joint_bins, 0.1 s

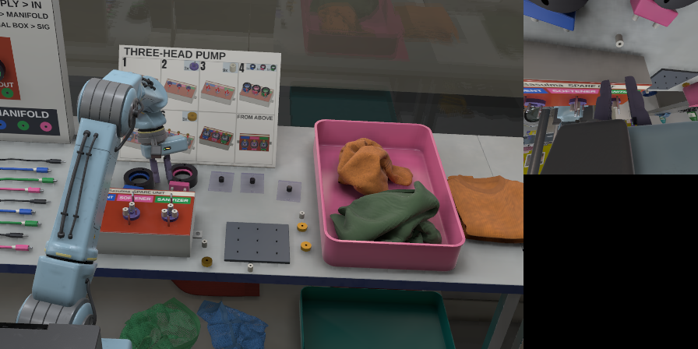R joints 13 41 7 84 -44 90 -52, 571 -122 91, -35 -17 -92, 44 -90 0, 19. Torso joints 471. Camera -809 -322 1177, 79 -3 -61, 1 -100 5

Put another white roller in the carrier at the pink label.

127 133 128 127 127 124 128 68 128
